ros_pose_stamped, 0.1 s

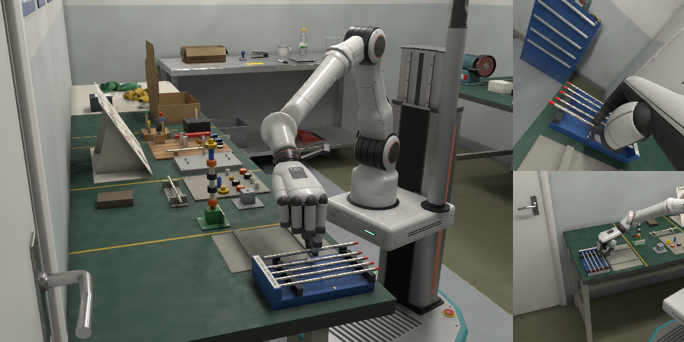R 593 298 59, 7 23 -97, 36 90 24, 0, tips 22 55 176, 23 79 178, 10 64 89, -15 60 80, -31 60 72. Base. Camera 1304 1077 600, -55 -77 -33, -81 58 0
pose: {position: {x: 0.5931, y: 0.2980, z: 0.0594}, orientation: {x: 0.185, y: 0.975, z: 0.118, w: 0.015}}
gripper: {position: 0.0000}
thumb: {thumb_x: 0.0216, thumb_y: 0.0545, thumb_z: 0.1761}
index: {index_x: 0.0230, index_y: 0.0788, index_z: 0.1775}
middle: {middle_x: 0.0095, middle_y: 0.0641, middle_z: 0.0894}
ring: {ring_x: -0.0146, ring_y: 0.0602, ring_z: 0.0796}
little: {little_x: -0.0314, little_y: 0.0598, little_z: 0.0723}
base: {forward: 0.0000, left: 0.0000, turn_left: 0.000}

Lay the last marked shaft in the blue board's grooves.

pose: {position: {x: 0.5958, y: 0.2982, z: 0.0576}, orientation: {x: 0.180, y: 0.967, z: 0.178, w: 0.021}}
thumb: {thumb_x: 0.0226, thumb_y: 0.0628, thumb_z: 0.1737}
index: {index_x: 0.0238, index_y: 0.0707, index_z: 0.1752}
middle: {middle_x: 0.0095, middle_y: 0.0642, middle_z: 0.0893}
ring: {ring_x: -0.0148, ring_y: 0.0606, ring_z: 0.0791}
little: {little_x: -0.0308, little_y: 0.0598, little_z: 0.0723}
base: {forward: 0.0000, left: 0.0002, turn_left: 0.000}
